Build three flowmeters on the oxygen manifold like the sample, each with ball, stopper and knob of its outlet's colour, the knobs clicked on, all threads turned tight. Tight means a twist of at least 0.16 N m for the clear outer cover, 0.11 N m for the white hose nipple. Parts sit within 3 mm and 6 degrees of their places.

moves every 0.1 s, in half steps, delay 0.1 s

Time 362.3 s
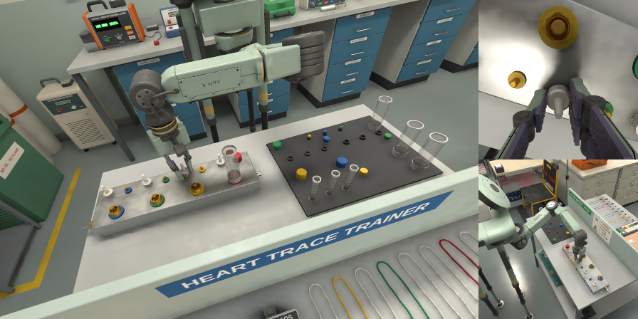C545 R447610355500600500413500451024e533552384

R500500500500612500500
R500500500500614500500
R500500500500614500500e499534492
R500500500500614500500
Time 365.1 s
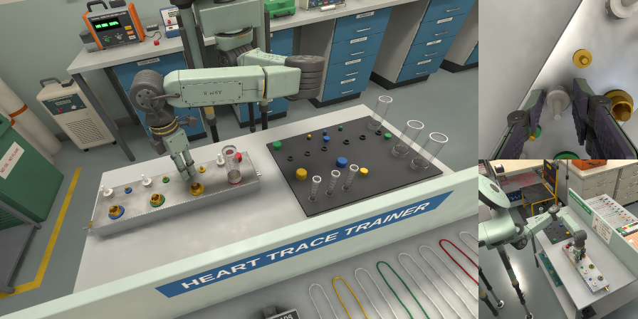C545 R447610355500600500573500432034e533563381

R498500500500454500500
R500500500500414500500
R502500500500390500500
R500500500500388500500
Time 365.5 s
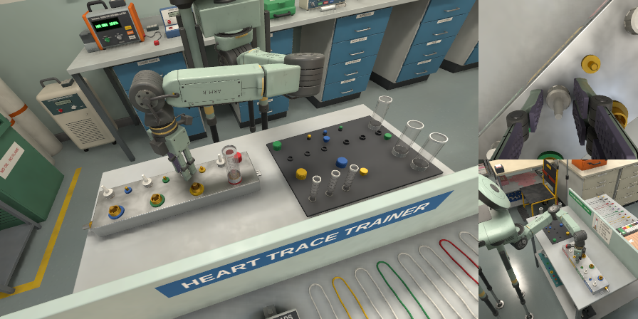C545 R447610355500600500591500458033e533561382

R500500500500386500500
R500500498500386500500
R500500500500388500500
R500500500500384500500
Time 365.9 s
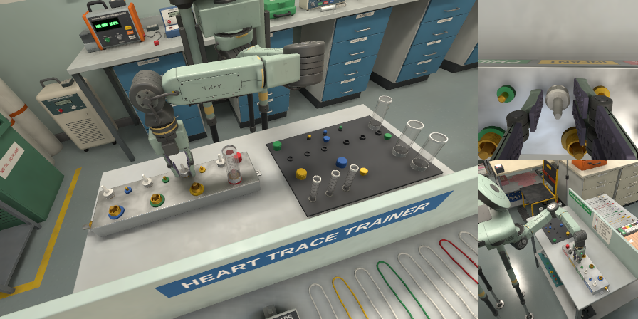C545 R447610355500600500596500527033e533555383

R500498500500386500500e498458514
R500500500500386502500e499478508
R500500500500386502500e502498502
R500500500500388500500e500502500
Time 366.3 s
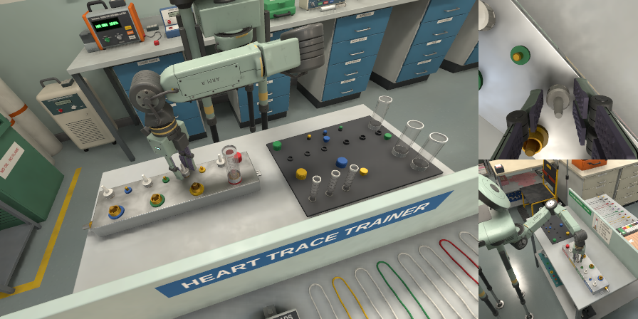C545 R447610355500600500536500593033e532548385

R500498500500388500500e500506498
R500500500500384500500
R500500500500386500500e500504498
R500500500500388500500e500506498
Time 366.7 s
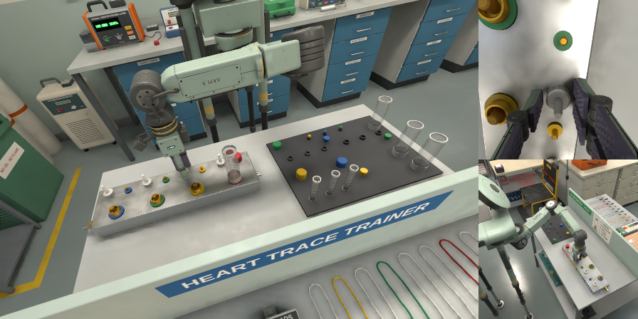C545 R447610355500600500456500590033e532548385

R500500500500386500500
R500500500500386500500e500500500
R500500500500388500500e500504498
R500502500500388500500e500498500
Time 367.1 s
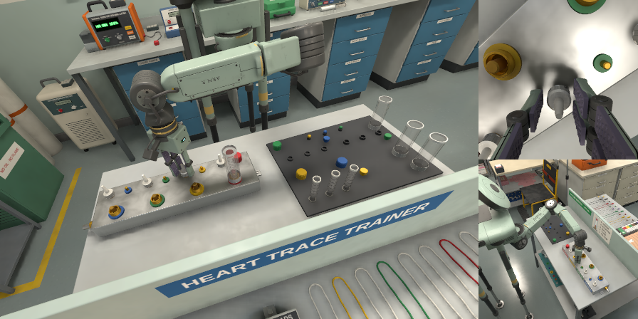C545 R447610355500600500404500529033e532548385

R500500500500386500500e500500500
R500498500500386500500e500496502
R500500500500384500500e501510496
R500500500500394500500
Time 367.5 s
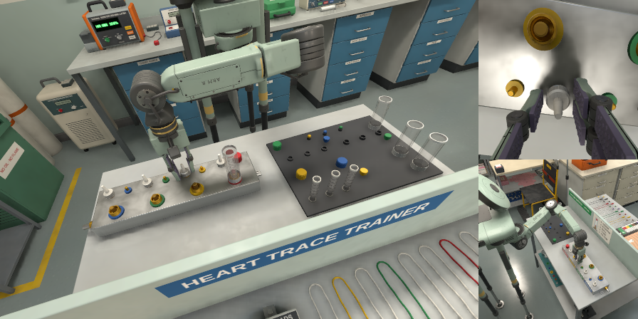C545 R447610355500600500409500460033e532548385

R500502500500434500500e500500500
R500500500500474500500
hold
R500500500500500500484
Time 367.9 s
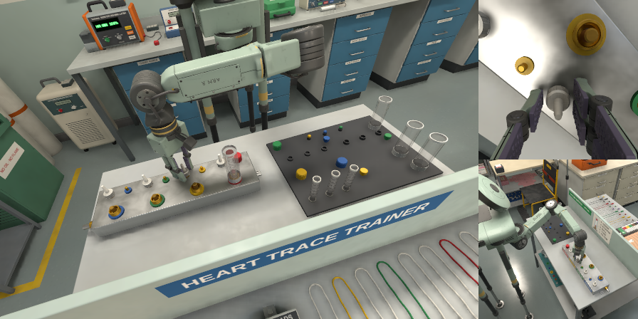C545 R447610355500600500448500414033e532549385

hold
hold
hold
hold
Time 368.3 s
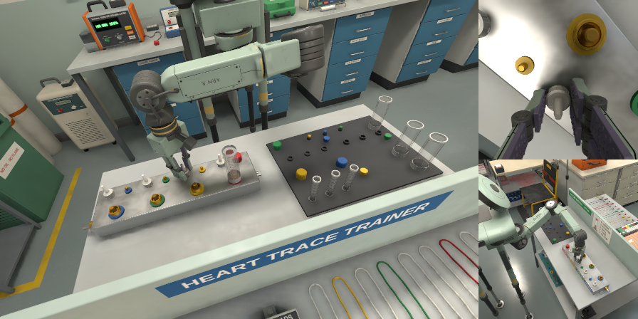C545 R447610355500600500449500414025e532549385

hold
hold
R500500500500500500490
R500500500500508500500
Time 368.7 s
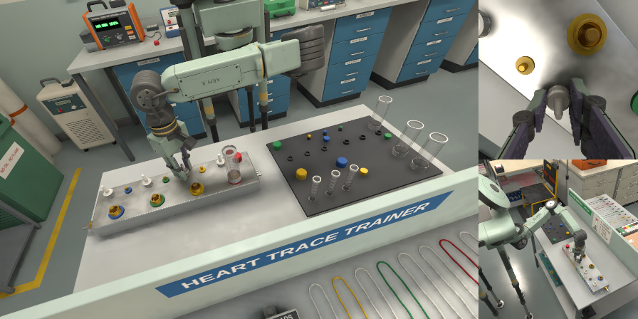C545 R447610355500600500449500414024e532549385

R500500500500546500500
R500500500500588500500
R500500500500608500500
R500500500500614500500
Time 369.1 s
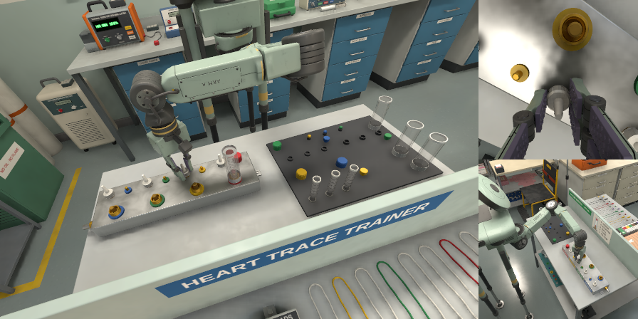C545 R447610355500600500425500434024e533551384

R500500500500612500500e500534490
R500500500500614500500
R500500500500614500500
R500500500500612500500
